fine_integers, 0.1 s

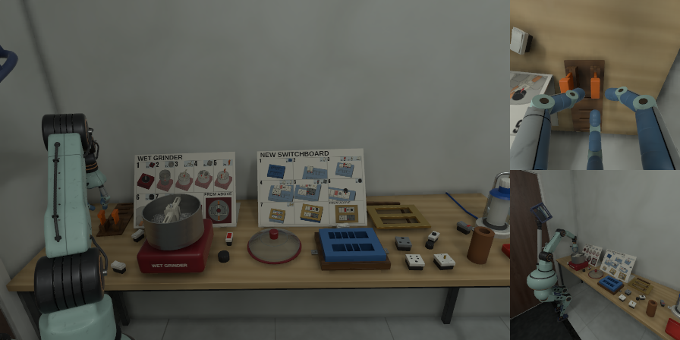R 465 330 117, -1 0 -100, 27 96 0, 36, tips 0 -26 146, 22 13 147, -22 13 147. Base. Camera -480 -523 724, 89 21 -41, 20 -98 -5
46466,33014,11736,-4196,-31057,46,3562,0,-2581,14643,2231,1294,14665,-2227,1306,14669,0,0,0

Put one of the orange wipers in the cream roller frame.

46465,33013,10436,-4197,-31052,54,3596,0,-2638,14637,2258,1315,14675,-2215,1277,14695,-5,-1,1
